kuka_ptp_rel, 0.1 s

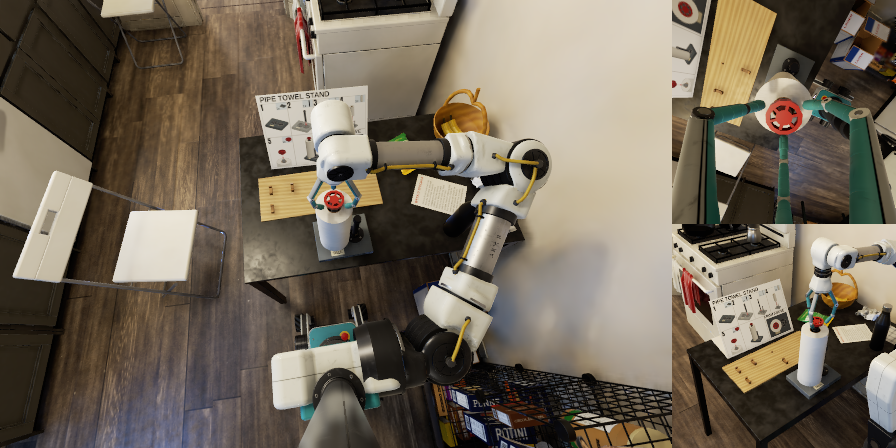R joints 115 37 -82 123 116 -98 -85, 446 -63 356, -1 0 -100, -99 10 1, 65, tips 0 -39 199, 34 20 199, -34 19 199. Torso joints 315. Camera 89 -15 1074, 37 -5 -93, -15 -99 0

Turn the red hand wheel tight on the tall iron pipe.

PTP_REL {A1 -1.44, A2 -0.10, A3 1.61, A4 0.18, A5 -0.67, A6 -1.08, A7 -11.33}
GRIP(65.8)
